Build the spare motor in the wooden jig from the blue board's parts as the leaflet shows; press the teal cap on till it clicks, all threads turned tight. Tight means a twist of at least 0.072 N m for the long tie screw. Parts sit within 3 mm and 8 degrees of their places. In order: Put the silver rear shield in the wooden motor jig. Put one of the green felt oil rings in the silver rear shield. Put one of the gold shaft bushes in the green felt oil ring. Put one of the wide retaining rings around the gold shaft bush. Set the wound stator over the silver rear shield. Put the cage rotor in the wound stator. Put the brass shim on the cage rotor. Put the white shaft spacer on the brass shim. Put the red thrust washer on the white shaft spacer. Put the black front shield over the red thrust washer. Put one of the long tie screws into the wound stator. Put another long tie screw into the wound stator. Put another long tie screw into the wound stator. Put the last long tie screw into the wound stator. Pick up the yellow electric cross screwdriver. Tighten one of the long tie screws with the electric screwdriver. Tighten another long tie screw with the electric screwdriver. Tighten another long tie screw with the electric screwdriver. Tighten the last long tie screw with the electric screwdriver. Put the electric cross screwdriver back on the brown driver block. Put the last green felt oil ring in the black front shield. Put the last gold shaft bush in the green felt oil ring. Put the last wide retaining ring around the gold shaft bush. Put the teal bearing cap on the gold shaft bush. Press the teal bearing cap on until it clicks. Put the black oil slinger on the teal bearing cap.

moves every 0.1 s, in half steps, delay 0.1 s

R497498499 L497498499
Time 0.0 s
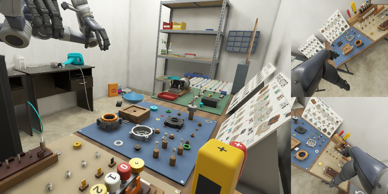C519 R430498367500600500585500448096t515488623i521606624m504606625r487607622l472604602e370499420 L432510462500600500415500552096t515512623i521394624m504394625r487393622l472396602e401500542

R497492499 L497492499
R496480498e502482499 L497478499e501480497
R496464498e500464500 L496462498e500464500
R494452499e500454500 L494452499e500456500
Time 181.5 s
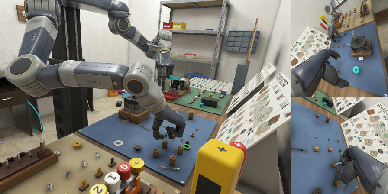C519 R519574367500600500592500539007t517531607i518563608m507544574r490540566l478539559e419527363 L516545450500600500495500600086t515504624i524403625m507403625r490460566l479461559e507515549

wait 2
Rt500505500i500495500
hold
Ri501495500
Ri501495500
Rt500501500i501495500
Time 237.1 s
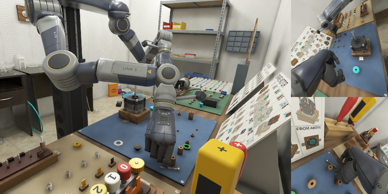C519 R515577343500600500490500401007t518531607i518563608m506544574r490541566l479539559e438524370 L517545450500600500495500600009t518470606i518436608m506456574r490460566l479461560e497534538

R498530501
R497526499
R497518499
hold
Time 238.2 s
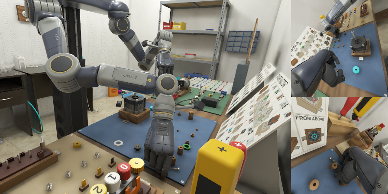C519 R515584343500600500490500401006t518532607i518562608m506544574r490541566l479539559e439526372 L517545450500600500495500600009t518470606i518436608m506456574r490460566l479461560e497534538

Ri500495500
Ri500495500
Rt500501500i501495500
Rt500502500i501495500
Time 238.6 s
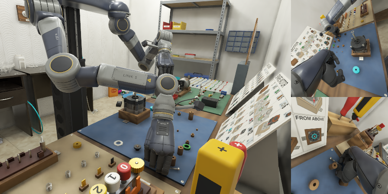C519 R515584343500600500490500401000t518536607i519555608m506544574r490541566l479539559e439526372 L517545450500600500495500600009t518470606i518436608m506456574r490460566l479461560e497534538

Rt500503500i500497500
Rt500504500
Rt500501498i500498498r500500499
R498496501t500503497i501495497m500500497r500500497l500500498
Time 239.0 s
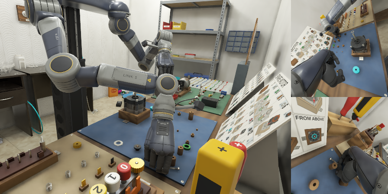C519 R515584343500600500490500401000t518538607i519552609m506544574r490541566l479539559e439526372 L517545450500600500495500600009t518470606i518436608m506456574r490460566l479461560e497534538

R498488501
R498482501t500504498m500500497r500500497l501500497
R497482499m500500497r500500497
R497482499m500500497l501501497
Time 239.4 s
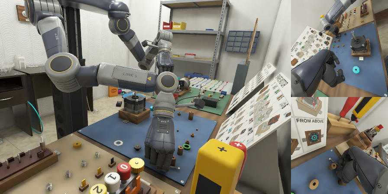C519 R515582343500600500490500401000t518537607i519551608m506544571r490541563l479539557e438526371 L517545450500600500495500600009t518470606i518436608m506456574r490460566l479461560e497534538

R497482499m500500497r500500497
R497486499
Rm500500497r499501497l500501498
R498496501
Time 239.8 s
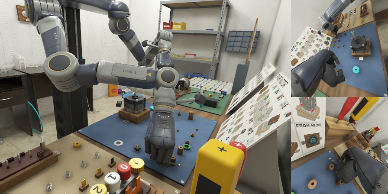C519 R515579343500600500490500401000t518537607i519551608m506544568r491541560l479540554e438525371 L517545450500600500495500600009t518470606i518436608m506456574r490460566l479461560e497534538

hold
hold
hold
R498484501
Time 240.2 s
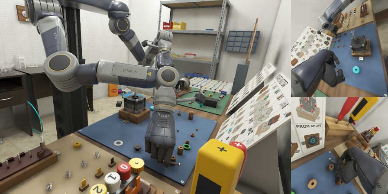C519 R515578343500600500490500401000t518537607i519551608m506544565r490541558l479541553e438525371 L517545450500600500495500600009t518470606i518436608m506456574r490460566l479461560e497534538

R498470501500498500500
R498462501503492498500
R496462505507486495500e485492481
R495464511509478496500
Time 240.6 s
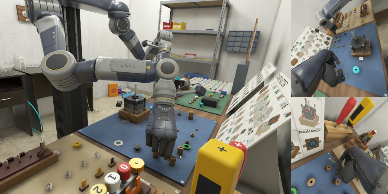C519 R515572344501600501494501400000t518537607i519551608m506544565r490541558l479541553e437524369 L517545450499600500495500600009t518470606i518436608m506456574r490460566l479461560e497534538

R495470518513472494500
R495474525514468493500
R496476529514468493500
R497480531513468491500
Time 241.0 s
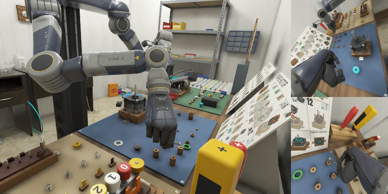C519 R515566348504599511515510402000t518537607i519551608m506544565r490541558l479541553e431525366 L517545450499600500495500600009t518470606i518436608m506456574r490460566l479461560e497534538

R497482531513466491500
R497482531514466493500e474506491
R497484531514468493500e477502492
R498486533514468493500
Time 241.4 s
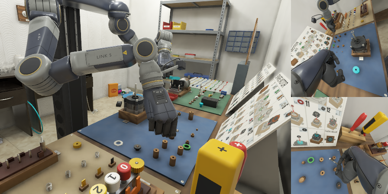C519 R514562355506597522540518410000t518537607i519551608m506544565r490541558l479541553e424527364 L517545450499600500495500600009t518470606i518436608m506456574r490460566l479461560e497534538

R497486534516468491500
R497486534516468491500
R497486534513468491500 L498498501
R498488536513466491500 L496492498497502495500
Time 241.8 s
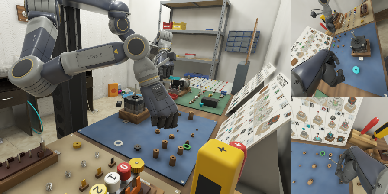C519 R514559363505594534561524425000t518537607i519551608m506544565r490541558l479541553e420528364 L517545450500600500495500600009t518470606i518436608m506456574r490460566l479461560e497534538

R500488534514466493500 L495486493493506493500
R498488533514468493500 L493482486488508489500
R498488533514468493500 L491482477483510485500
R498490536514468493500e498498497 L487484468480514482500
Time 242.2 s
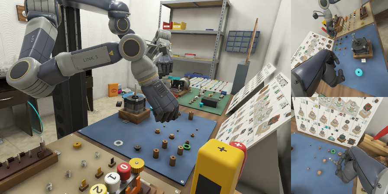C519 R514556371500590544579527445000t518537607i519551608m506544565r490541558l479541553e418530364 L516542447506600493500507600009t518470606i518436608m506456574r490460566l479461560e496534538

R499490537514468493500 L487486460476514480500
R498492536514468493500 L485490457475516478500
R498490536516466491500 L485492457475516478500
R498490536516466491500 L486492456475516478500
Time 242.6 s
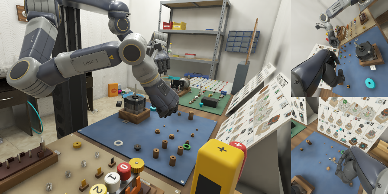C519 R514554379493585553592526470000t518537607i519551608m506544565r490541558l479541553e419529364 L514539437519595475513523596009t518470606i518436608m506456574r490460566l479461560e492539536

R500492534513468491500 L486494456474516477500
R501492536513468491500 L486498456474516477500e465520492
R500492539514468493500 L486500456475514478500
R499492537514468493500 L488504458476514480500
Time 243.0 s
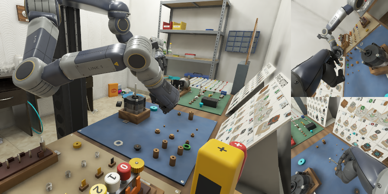C519 R514553387484579559597522496000t518537607i519551608m506544565r490541558l479541553e421529365 L512538427530584455530537588009t518470606i518436608m506456574r490460566l479461560e485544533

R499494537514468493500 L486508459477516482500
R499494537514468493500 L489508466479514483500
R499494537514468493500 L492510474483510485500
R500494539513468491500 L494510485489506491500
